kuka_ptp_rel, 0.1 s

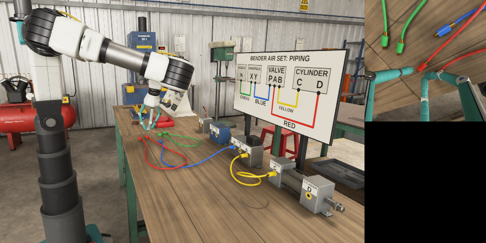R joints 70 32 -87 98 -97 69 52, 439 46 62, -7 32 -95, -98 -20 0, 17, tips 0 -35 199, 5 1 198, -4 1 198. Torso joints 422. Camera -57 -1014 419, 54 80 -27, 83 -56 0

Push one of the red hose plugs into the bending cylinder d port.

PTP_REL {A1 -0.54, A2 -0.01, A3 -0.29, A4 0.06, A5 -0.86, A6 -0.71, A7 0.65}
GRIP(2.1)
SET_thumb({thumb_x 0.0, thumb_y 0.9, thumb_z 0.8})
SET_index({index_x 1.9, index_y 1.1, index_z 1.4})
SET_middle({middle_x -2.6, middle_y 1.1, middle_z 1.7})
